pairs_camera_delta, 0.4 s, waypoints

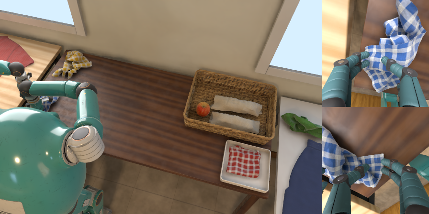R -624 49 1479, -2 58 81, 45 73 -51, 26, tips 0 -22 145, 12 21 147, -12 21 146. L -709 -48 1544, -2 58 81, 100 6 -2, 27, tips 0 22 146, 12 -21 147, -12 -21 147. Base. Camera 2050, 2 -58 -81

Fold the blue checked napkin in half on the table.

R: position x=+0 y=+17 z=+24 rotation rx=+0.0 ry=-0.2 rz=-0.3 grip=-1 thumb thumb_x=+0 thumb_y=+0 thumb_z=+0 index index_x=+0 index_y=+0 index_z=+0 middle middle_x=+0 middle_y=+0 middle_z=+0 | L: position x=+1 y=+22 z=+25 rotation rx=-0.1 ry=+1.7 rz=+2.4 grip=-1 thumb thumb_x=+0 thumb_y=+0 thumb_z=+0 index index_x=+0 index_y=+0 index_z=+0 middle middle_x=+0 middle_y=+0 middle_z=+0
